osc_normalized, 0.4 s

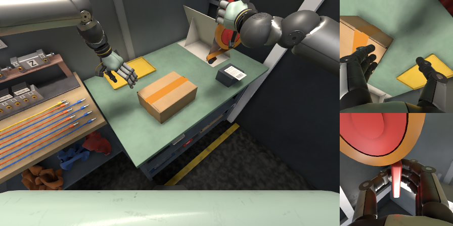R 729 -215 436, 100 2 -8, -3 100 -9, 16, tips 0 -17 144, 23 17 146, 0 16 146, -23 14 147. L 621 223 177, 2 -20 -98, 35 92 -18, 92, tips 0 56 145, 23 -54 146, 0 -54 146, -23 -54 147. Base. Head 0 55. Camera 128 2 619, 57 0 -82, 0 -100 0

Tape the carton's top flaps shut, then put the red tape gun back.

[0.000, -0.005, -0.001, 0.000, 0.000, 0.000, 0.99, 0.000, 0.000, 0.000, 0.000, 0.000, 0.000, 0.000, 0.000, 0.000, 0.000, 0.000, 0.000, 0.000, -0.002, 0.000, 0.000, 0.000, 0.000, -0.47, 0.000, 0.000, 0.000, 0.000, 0.000, 0.000, 0.000, 0.000, 0.000, 0.000, 0.000, 0.000, 0.033, -0.306, 0.195, 0.000, 0.000]
